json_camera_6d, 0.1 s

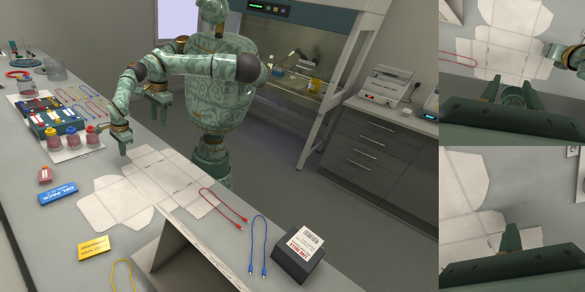R -426 30 1023, -14 82 55, -72 -47 51, 0. L -228 -98 872, -13 82 56, -72 -46 51, 47. Base. Camera 705, 13 -82 -55
{"right": {"position": [-0.426, 0.030, 1.023], "rotation": [-0.675, 0.326, -0.662, -0.724, -0.466, 0.509], "gripper": 0.000}, "left": {"position": [-0.228, -0.098, 0.872], "rotation": [-0.678, 0.337, -0.653, -0.724, -0.460, 0.514], "gripper": 0.047}, "base": [0.000, 0.000, 0.000]}

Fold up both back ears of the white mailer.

{"right": {"position": [-0.426, 0.029, 1.023], "rotation": [-0.675, 0.325, -0.662, -0.724, -0.466, 0.509], "gripper": 0.000}, "left": {"position": [-0.213, -0.041, 0.865], "rotation": [-0.674, 0.335, -0.658, -0.727, -0.457, 0.513], "gripper": 0.042}, "base": [0.000, 0.000, 0.000]}
